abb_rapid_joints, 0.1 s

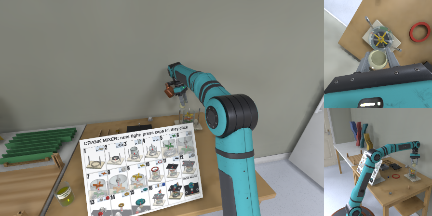R joints -16 23 71 -15 99 -50, 821 164 967, -14 -30 -94, -91 42 0, 43. Base. Camera -67 252 1393, 88 6 -47, 7 -100 -1
MoveAbsJ [-16.3,22.5,71.0,-14.7,98.9,-49.6], vmax, fine, tool0;
g_MoveTo 43.1;
Set_base [0.0,0.0,0.0];

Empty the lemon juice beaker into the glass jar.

MoveAbsJ [-13.8,19.3,75.7,-4.5,88.3,-51.3], vmax, fine, tool0;
g_MoveTo 33.2;
Set_base [0.0,-0.1,0.0];
